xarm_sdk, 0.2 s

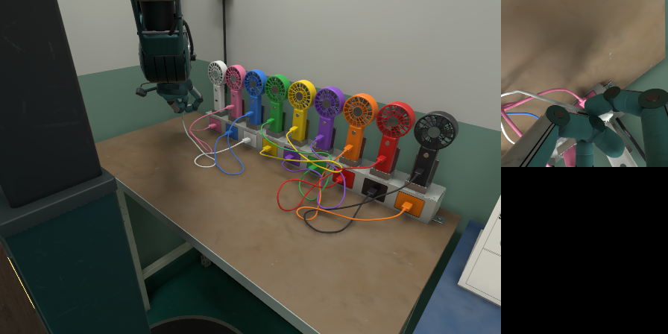R 361 344 90, 42 18 -89, 81 38 45, 15, tips 0 29 104, 8 5 132, -8 5 131. Base. Camera -181 -419 439, 64 58 -50, 68 -73 1
arm.set_servo_cartesian([361.2, 344.1, 89.9, 153.2, 0.7, 114.5])
arm.set_gripper_position(86)
arm.move_thumb(0.0, 28.6, 104.3)
arm.move_index(8.2, 4.7, 131.6)
arm.move_middle(-8.1, 4.7, 131.4)
base.move(0.0, 0.0, 0.0)

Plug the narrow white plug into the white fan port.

arm.set_servo_cartesian([367.6, 332.8, 99.8, 153.2, 0.7, 101.0])
arm.set_gripper_position(1)
arm.move_index(-3.8, -2.3, 119.9)
arm.move_middle(3.8, -2.3, 119.9)
